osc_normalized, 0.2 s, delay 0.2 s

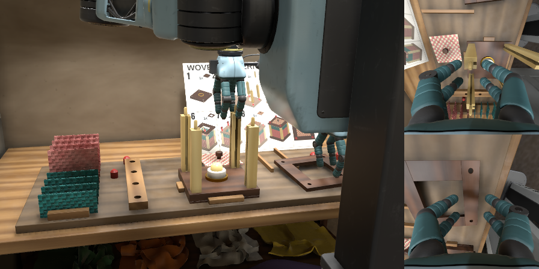R 350 -114 69, 2 0 -100, -98 -19 -2, 46, tips 19 -31 131, 19 31 131, -19 31 131, -19 -31 131. L 447 127 189, 1 1 -100, -100 -6 -1, 34, tips 18 25 131, 19 -25 131, -19 -24 131, -19 24 131. Base. Camera -502 333 414, 95 -14 -28, -15 -99 0

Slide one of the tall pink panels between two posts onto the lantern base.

[0.000, 0.000, 0.000, 0.000, 0.000, 0.000, 0.18, 0.000, 0.000, 0.000, 0.000, 0.000, 0.000, 0.000, 0.000, 0.000, 0.000, 0.000, 0.000, -0.002, 0.289, 0.022, 0.000, 0.000, 0.000, 0.60, 0.000, 0.000, 0.000, 0.000, 0.000, 0.000, 0.000, 0.000, 0.000, 0.000, 0.000, 0.000, 0.000, 0.000, 0.000]
